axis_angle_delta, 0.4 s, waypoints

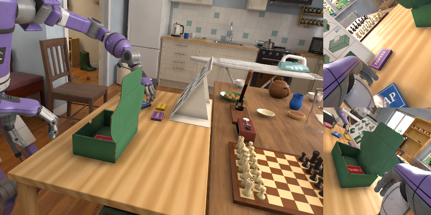R 461 -284 913, 18 20 -96, 64 72 27, 52, tips 15 13 125, 21 80 125, 4 80 125, -13 81 122. L 512 362 828, 0 0 -100, -93 37 0, 78, tips 15 -1 125, 21 -93 126, 4 -93 125, -13 -94 121. Base. Camera 879 -705 1230, -22 91 -36, 96 27 11

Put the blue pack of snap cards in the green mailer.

right position: 0.0 0.0 0.0; thumb: 0.0 0.0 0.0; index: 0.0 0.0 0.0; middle: 0.0 -0.1 0.0; ring: 0.0 0.0 0.0
left position: 0.0 0.1 -2.9; rotation: 0.31 -0.33 -0.89 0.2; gripper: 7.0; thumb: 0.0 -0.3 0.0; index: 0.0 0.4 0.0; middle: 0.0 0.5 0.0; ring: 0.0 0.7 0.0
base: 0.0 0.0 0.0
